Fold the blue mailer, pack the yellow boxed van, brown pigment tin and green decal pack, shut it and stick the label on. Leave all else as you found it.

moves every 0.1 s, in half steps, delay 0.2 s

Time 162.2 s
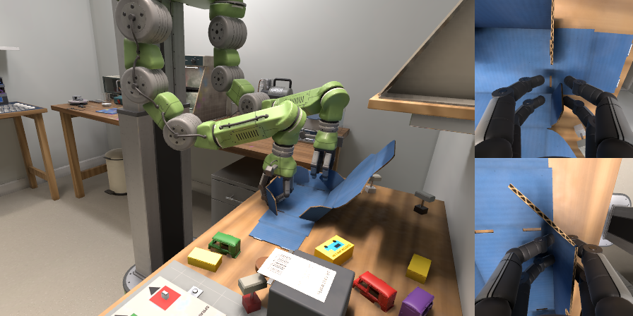C520 R526598437493600503413492549000t519496645i518508647m482508646r482495645e457551454 L569587464500600501550499587029t519523646i518478646m482478647r482522647e515541516

Lm500511498r500489498
Lm500513496r500487496
Rt500525485i500460471m500461472r500531479 Lm500513496r500487496
Lm500512496r500488496
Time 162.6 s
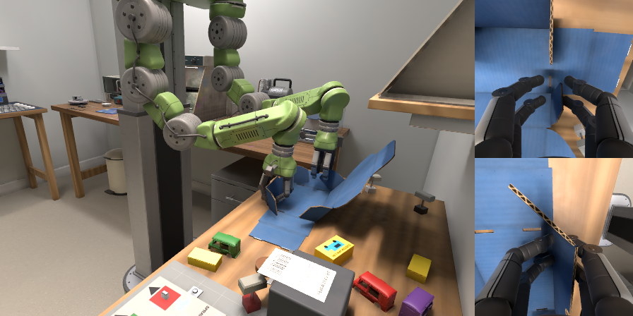C520 R526598437493600503413492549000t519496645i518508647m482508646r482495645e457551454 L569587464500600501550500587029t519523646i518477647m482483646r482518646e515541516

Lm500510497r500489497
Lm500510497r500490497
Lm500511497r500489496
Lm500511496
Lm500513494
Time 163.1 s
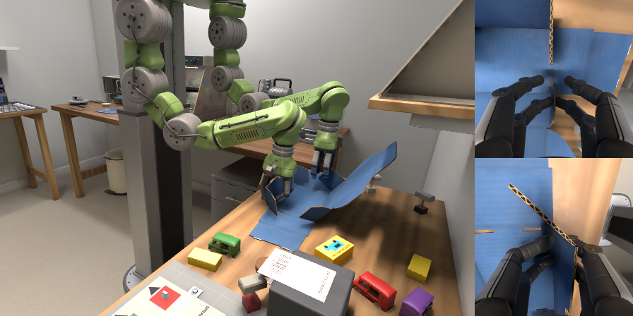C520 R526598437493600503413492549000t519496645i518508647m482508646r482495645e457551454 L569587464500600501550500587029t519523646i518477647m482493643r482508644e515541516

Lm500514493
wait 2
L492504503
L484506503
L480508503
